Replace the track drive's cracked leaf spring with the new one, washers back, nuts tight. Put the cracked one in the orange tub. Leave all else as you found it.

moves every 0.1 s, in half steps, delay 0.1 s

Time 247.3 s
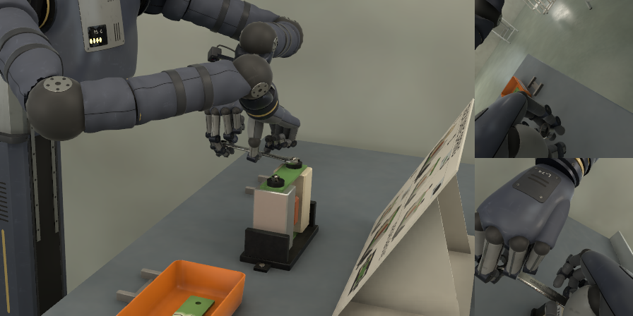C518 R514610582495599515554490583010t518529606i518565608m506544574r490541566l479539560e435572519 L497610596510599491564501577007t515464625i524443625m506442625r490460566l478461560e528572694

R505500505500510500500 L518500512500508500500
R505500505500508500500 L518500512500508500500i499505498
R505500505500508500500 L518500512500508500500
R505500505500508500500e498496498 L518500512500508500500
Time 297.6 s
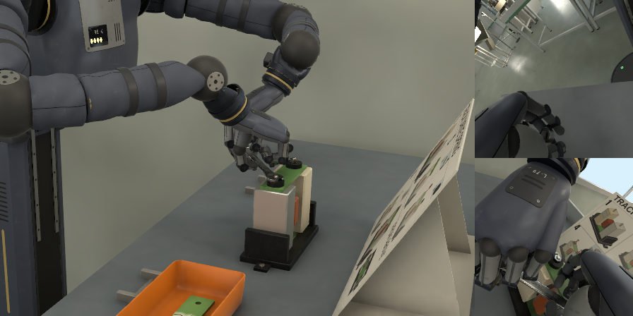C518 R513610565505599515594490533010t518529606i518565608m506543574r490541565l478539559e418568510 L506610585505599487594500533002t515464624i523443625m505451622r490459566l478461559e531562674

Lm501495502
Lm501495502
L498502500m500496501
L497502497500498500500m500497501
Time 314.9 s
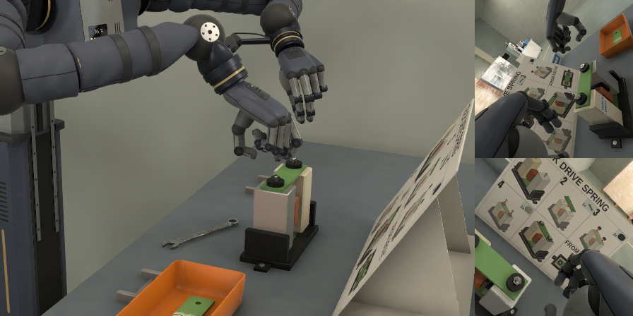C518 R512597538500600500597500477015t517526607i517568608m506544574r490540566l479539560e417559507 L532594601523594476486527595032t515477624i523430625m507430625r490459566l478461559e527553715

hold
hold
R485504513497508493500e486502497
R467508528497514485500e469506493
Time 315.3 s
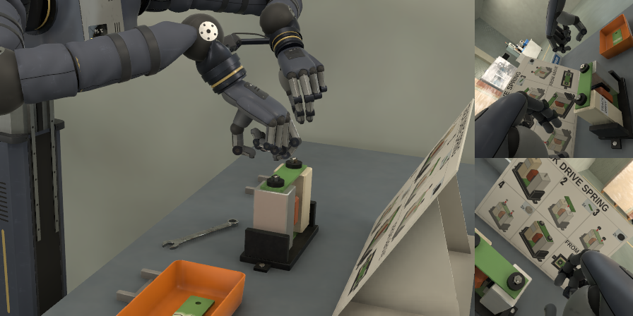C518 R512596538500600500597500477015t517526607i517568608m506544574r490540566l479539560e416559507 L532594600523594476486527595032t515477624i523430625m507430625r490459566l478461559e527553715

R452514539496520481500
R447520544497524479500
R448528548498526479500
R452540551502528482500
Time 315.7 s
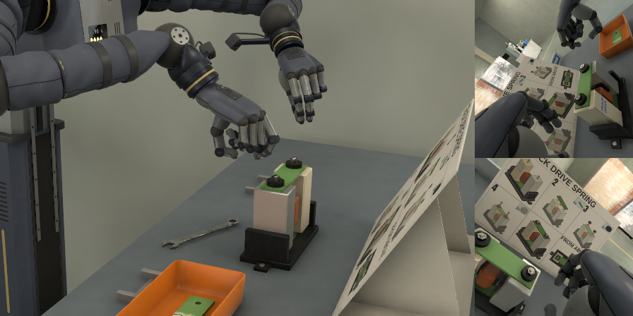C518 R503599545513599496592486464015t517526607i517568608m506544574r490540566l479539560e410563506 L532594600523594476486527595032t515477624i523430625m507430625r490459566l478461559e527553715

R454552549507530487500
R455562547511532494500
R457570544514530501500e511554523
R461572538517528506500e509548525
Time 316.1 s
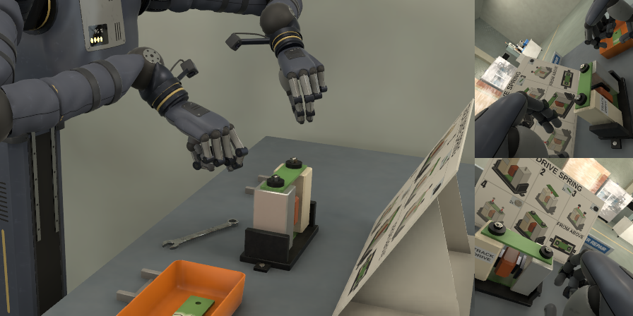C518 R493610555522597497580480444015t517526607i517568608m506544574r490540566l479539560e409574510 L532594600523594476486527595032t515477624i523430625m507430625r490459566l478461559e527553715

R462568533519526508500e503544523
R463562529520524513500
R470550524516518512500
R478536518512514509500
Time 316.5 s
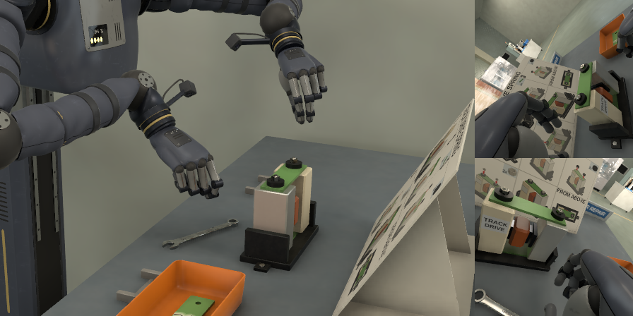C518 R485624563517598506568493427015t517526607i517568608m506544574r490540566l479539560e410584515 L532594600523594476486527595032t515477624i523430625m507430625r490459566l478461559e527553715

R486518509
hold
R500500500
hold
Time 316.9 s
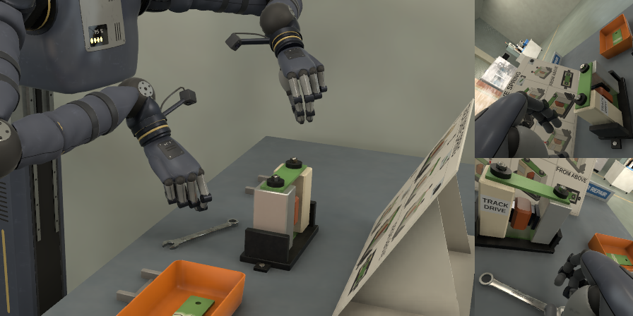C518 R481629566513599511563500423015t517526607i517568608m506544574r490540566l479539560e409587516 L532594600523594476486527595032t515477624i523430625m507430625r490459566l478461559e527553715

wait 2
R511520507500498500500
R519542515
R521554515500496500500
R519554515e509516514
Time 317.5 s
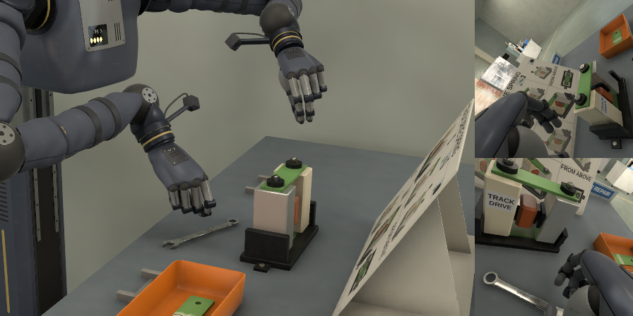C518 R483634567513599511564500423015t517526607i517568608m506544574r490540566l479539560e410589518 L532594600523594476486527595032t515477624i523430625m507430625r490459566l478461559e527553715

R512548509
R505538505500498498500
R500522500
R500506498500500500500
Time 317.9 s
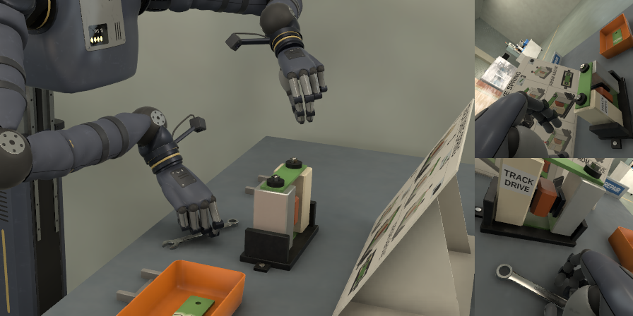C518 R486644570513598511566500425015t517526607i517568608m506544574r490540566l479539560e411593521 L532594600523594476486527595032t515477624i523430625m507430625r490459566l478461559e527553715

hold
hold
Rt500505500i500494500
hold
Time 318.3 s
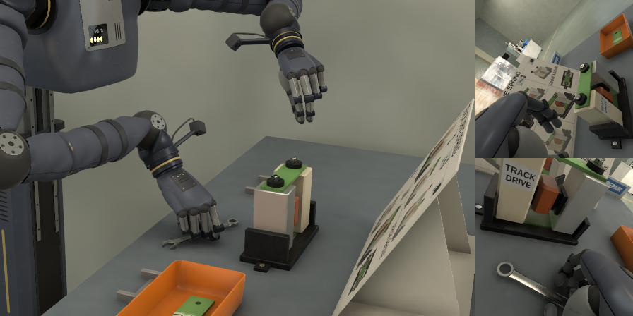C518 R487645569513598511566500425014t517526607i517568608m506544574r490540566l479539560e411593521 L532594600523594476486527595032t515477624i523430625m507430625r490459566l478461559e527553715

Ri501494500
Ri501494499
Rt500501499i501494499
Rt500502500i500495500
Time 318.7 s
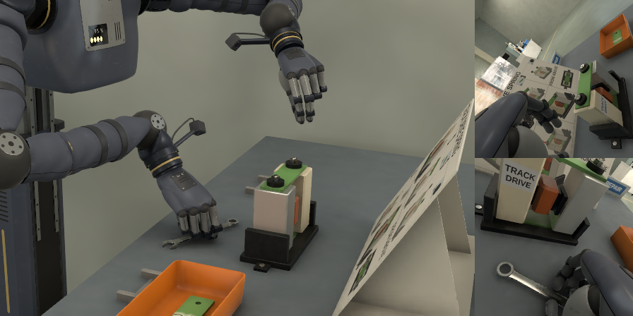C518 R487645569513598511566500425005t517531607i518559608m506544574r490540566l479539560e411593521 L532594600523594476486527595032t515477624i523430625m507430625r490459566l478461559e527553715

Rt500503499i500495500
Rt500503500i500500501
Rt500501498i500498498r500500499l500500499
Rt501503498i501496497m500500497r500500497l500500497
Rl501500497
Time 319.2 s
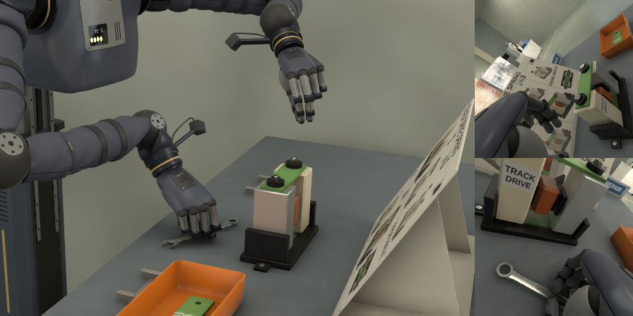C518 R486645569513598511566500425002t517533606i518557608m506544574r490540566l479539559e411593521 L532594600523594476486527595032t515477624i523430625m507430625r490459566l478461559e527553715

Rt500504499i501495498m500500497r500500497
Rm500500497r500500497l501501498
Rm500500497r500500497l500500498
Rm500500497r500500497l500500498
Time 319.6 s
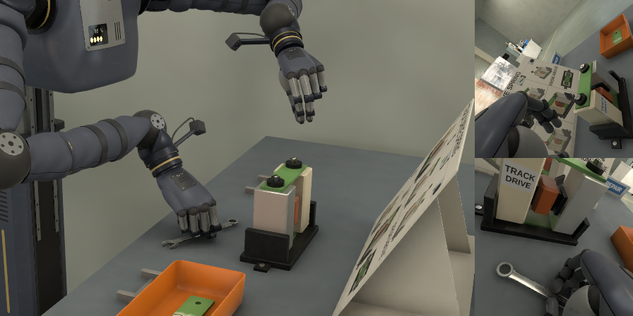C518 R486645569513598511566500425002t518533607i519557608m507544569r490540562l479540556e411593521 L532594600523594476486527595032t515477624i523430625m507430625r490459566l478461559e527553715

R498490500t500503498m500500497l500500498 L484498497500502500500
R496470499500498500500 L457494490502506502500
R489460493497490495500m500501498r500501498l500501498 L430488484502510502500
R479466485494478490500 L412484482502514502500
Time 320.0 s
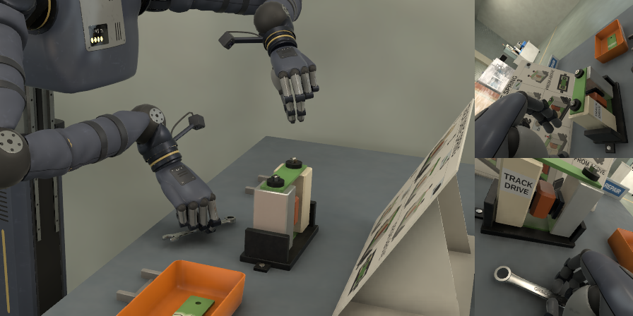C518 R486641569513598511567499426002t517533607i519557608m507544566r490540559l479540554e411592520 L526593599522595476489527596032t515477624i523430625m507430625r490459566l478461559e527553714

R470476479490470490500 L403486476502516502500e516494456
R469482475490466490500m500500499r499502499l500501500 L402488470503514503500e520494439
R474484472490466490500 L405492465507514504500
R480484469490466492500 L410494455509514504500
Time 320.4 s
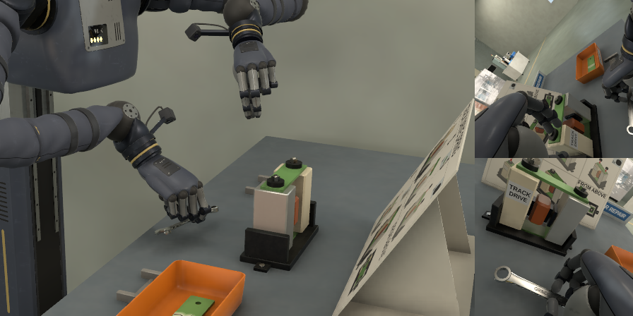C518 R480636564519598508581489443002t517533607i519556608m507545565r490542557l478541552e400584514 L505590593517595476498525597032t515477624i523430625m507430625r490459566l478461559e531553704

R487482468490464492500e444440473 L414496444512514503500
R491480465489464493500 L420502435514512501500
R498478465489464495500 L425508430518512500500
R502478466491464496500 L432514428521512498500
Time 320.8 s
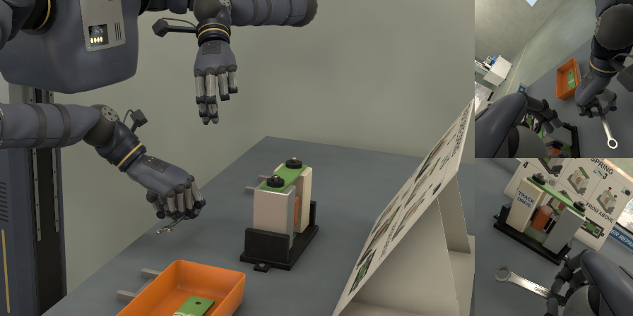C518 R478632557522597505592481467002t517533607i519556608m507545564r490542557l478541552e388572508 L487590581514598484508515599032t515477624i523430625m507430625r490459566l478461559e533552680

R505476466491464496500 L445518433520510500500e476482386
R509474469490462498500 L459518446516506500500
R514472472490462500500 L475512466510504500500
R518470475490464500500 L489506487
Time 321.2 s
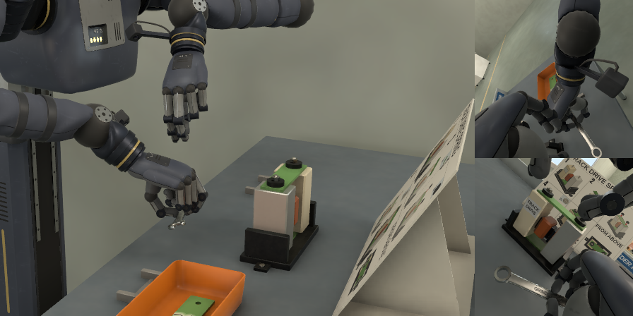C518 R479627550523597504597477496002t517533607i519556608m507545564r490542557l478541552e381562506 L476594568514599497514501599032t515477624i523430625m507430625r490459566l478461559e529549655

R521468480491464502500
R521466486491464502500
R523464489491462502500
R524466493491462504500
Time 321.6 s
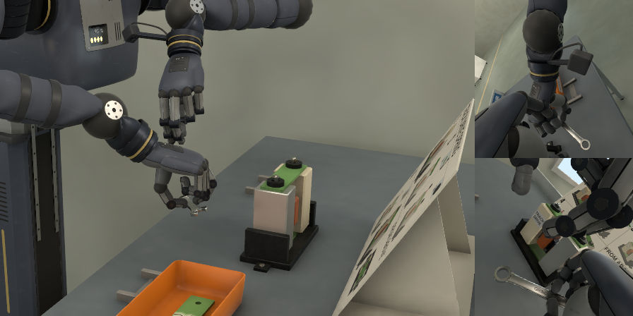C518 R484620546521598503595479524002t517533607i519556608m507545564r490542557l478541552e382554504 L476594568513599498514500599032t515477624i523430625m507430625r490459566l478461559e528549652

R525464497491462504500e543454493
R526464504493462505500
R527464506494464507500
R526466512494464509500
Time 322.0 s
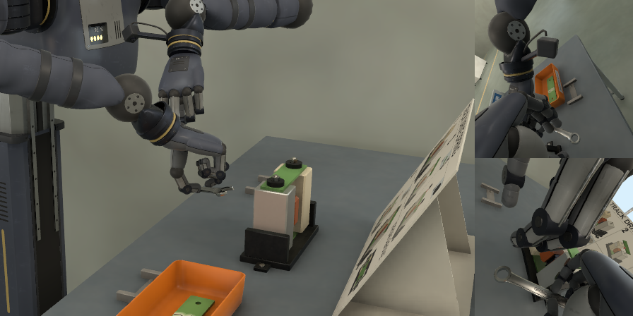C518 R489612545517599502585484550002t517533607i519556608m507545564r490542557l478541552e390544503 L476594567513599498514500599032t515477624i523430625m507430625r490459566l478461559e528549652

R527466518494462509500
R525468524496462509500
R525470526498462510500
R524474530498464510500
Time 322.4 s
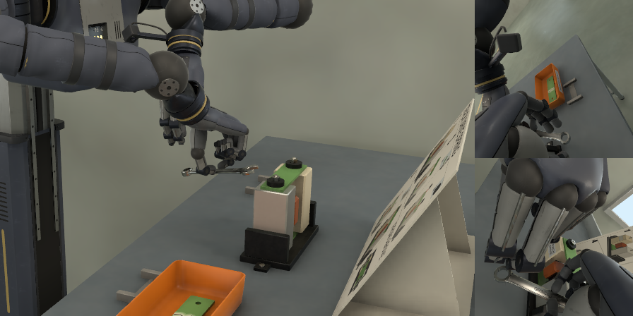C518 R495605549510600502569492572002t517533607i519556608m507545564r490542557l478541552e401542503 L476594567513599498514500599032t515477624i523430625m507430625r490459566l478461559e528549652

R524480532497464512500
R522486531499464512500e570492516
R522490531501464513500
R520496531501466515500
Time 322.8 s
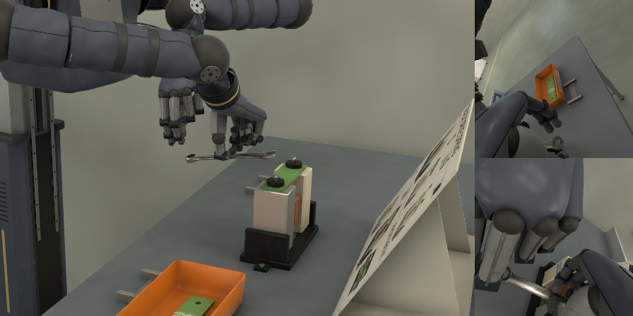C518 R499602556500600503547497588002t517533607i519556608m507545564r490542557l478541552e415541505 L476595567513599498514500599032t515477624i523430625m507430625r490459566l478461559e528549652

R518504529500466516500
R517514526502466517500
R514516521503472515500
R511516517504478511500
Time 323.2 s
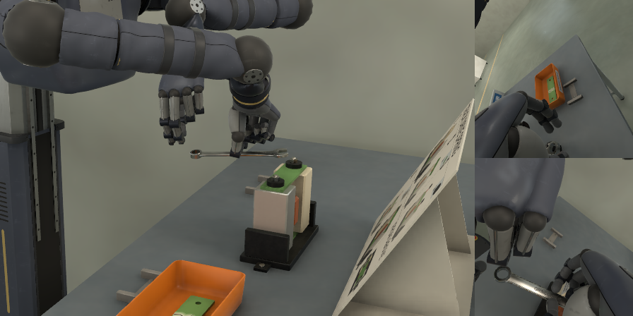C518 R503603562488599503523500597002t517533607i519556608m507545564r490542557l478541552e431543511 L476594567513599498514500599032t515477624i523430625m507430625r490459566l478461559e528549652

R506510511503486507500 L500500500
hold
R500498500500498502500
hold
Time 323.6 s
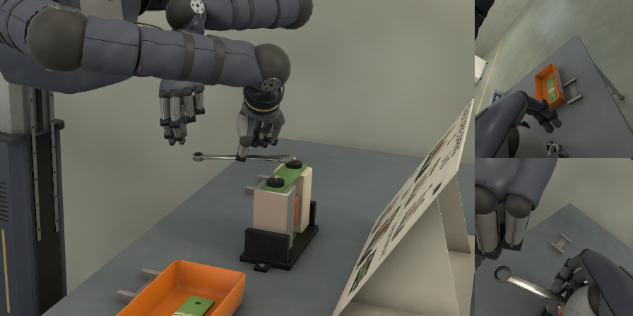C518 R503605564483599503515499599002t517533607i519556608m507545564r490542557l478541552e438545515 L476594567513599498514500599032t515477624i523430625m507430625r490459566l478461559e528549652

hold
hold
R500504502494500499500 L517512498
R500508502488500499500 L532526495
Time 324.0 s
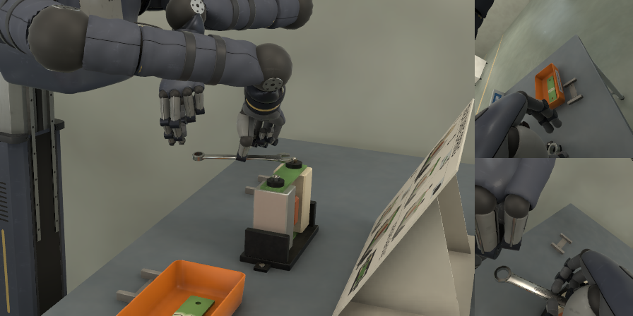C518 R504605564483598503514500599002t517533607i519556608m507545564r490542557l478541552e438545515 L476595567513599498515500599032t515477624i523430625m507430625r490459566l478461559e528549652

R502510502485500501500e509484506 L538536496
R502510502485500503500e511484507 L533540497500500498500
R502510502487500501500e511488507 L525544497500500498500
R500508502489500502500 L513548499
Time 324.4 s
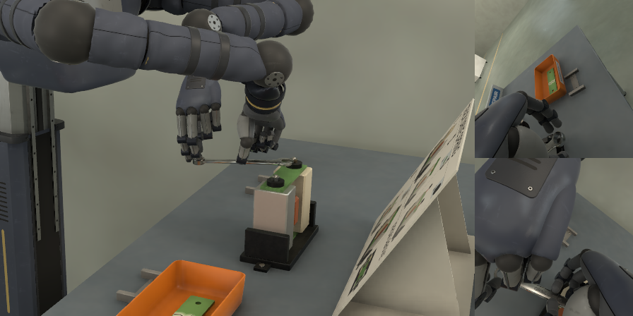C518 R504607564482598492514511598002t517533607i519556608m507545564r490542557l478541552e440543516 L484603566514599498514500599032t515477624i523430625m507430625r490459566l478461559e529553656

L504544499
R500500500498500500500 L500536500
L500522500
hold
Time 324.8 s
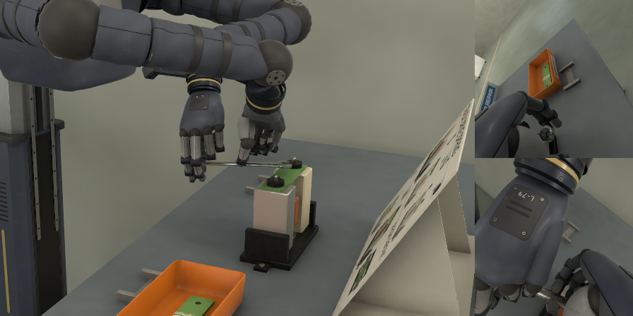C518 R504608564481598489514514598002t517533607i519556608m507545564r490542557l478541552e441541517 L485611566514599498515500599032t515477624i523430625m507430625r490459566l478461559e528558657

hold
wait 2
Lt500495500i500503500m500503500
Lt500488500i500511500m500511500
Lt500488500i500511500m500511500
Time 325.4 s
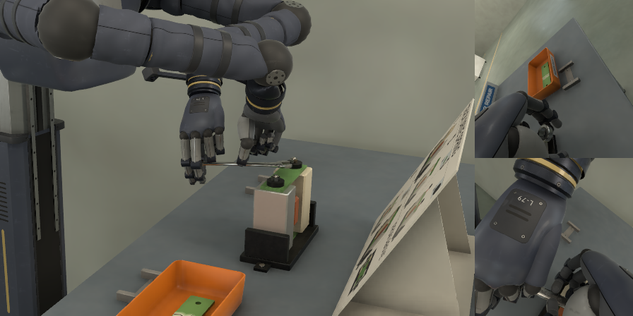C518 R504608564481598489514514598002t517533607i519556608m507545564r490542557l478541552e441541517 L485612566514599498514500599027t515474624i523432625m507432625r490459566l478461559e528559657

Lt501495499i500502500m500502500
Lt502484495i499507498m499507497r500500498l501500498
Lt500498499i500502499m500502499r500501500l501500500
Lt501487495i499508497m499508497r500500499l500500499
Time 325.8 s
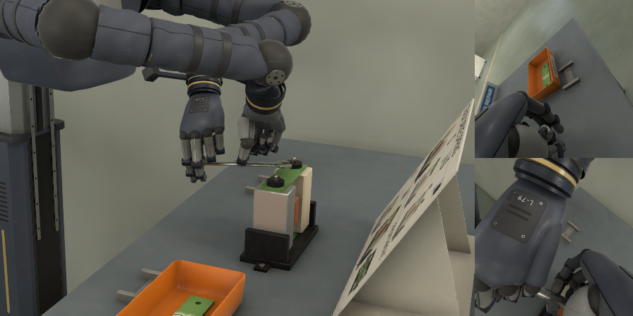C518 R504608564481598489514514598002t517533607i519556608m507545564r490542557l478541552e441541517 L485612566514599498514500599002t516459622i523442624m506442624r490459565l479461558e528559657

Lt503479489i498512495m499511495r500500497l500500498
Lt504473485i498514494m499513493
Lt499511505i501496503m501495504r500500502l500500502
Lt499512505i500495502m501494504
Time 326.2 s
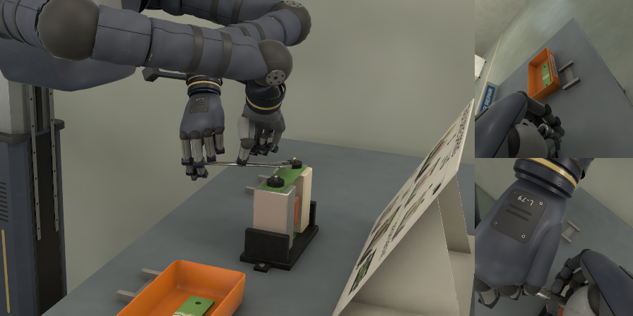C518 R504608564481598489514514598002t517533607i519556608m507545564r490542557l478541552e441541517 L485612566514599498514500599000t516451619i524445623m505449621r490460562l479461557e528559657

Lt498512505i500497502m501493504r500500502l500500502
Lt499506502i500499500m500497501r500500501
Lt500502501i500501500
hold
hold
